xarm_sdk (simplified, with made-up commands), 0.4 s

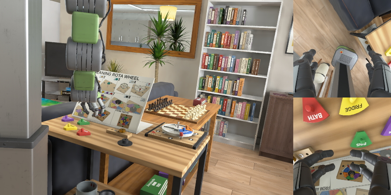R 537 -183 61, 11 -15 -98, 75 66 -1, 35, tips 19 -26 131, 18 25 131, -18 25 131, -18 -25 131. L 409 222 190, 0 1 -100, 37 -93 0, 126, tips 18 74 147, 18 -74 147, -18 -74 147, -18 74 147. Base. Camera -670 -316 422, 97 -10 -20, -9 -99 9
right.set_servo_cartesian([537.3, -183.1, 61.1, -179.3, 10.6, 131.8])
right.set_gripper_position(237)
right.move_thumb(18.8, -25.8, 130.8)
right.move_index(18.4, 25.3, 130.9)
right.move_middle(-18.4, 25.4, 130.6)
right.move_ring(-18.4, -25.3, 130.7)
left.set_servo_cartesian([409.1, 222.1, 190.3, -179.7, -0.3, 21.8])
left.set_gripper_position(850)
left.move_thumb(18.4, 74.0, 146.6)
left.move_index(18.4, -74.1, 146.5)
left.move_middle(-18.4, -74.1, 146.5)
left.move_ring(-18.4, 74.1, 146.5)
base.move(0.0, 0.0, 0.0)

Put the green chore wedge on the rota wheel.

right.set_servo_cartesian([581.1, -132.6, 38.5, -179.9, 12.8, 140.1])
right.set_gripper_position(240)
right.move_thumb(18.9, -25.7, 130.8)
right.move_index(18.4, 25.2, 131.4)
right.move_middle(-18.4, 25.5, 130.6)
right.move_ring(-18.4, -24.6, 130.5)
left.set_servo_cartesian([409.4, 222.6, 190.1, -179.7, -0.3, 21.8])
base.move(-0.1, -0.1, 0.0)
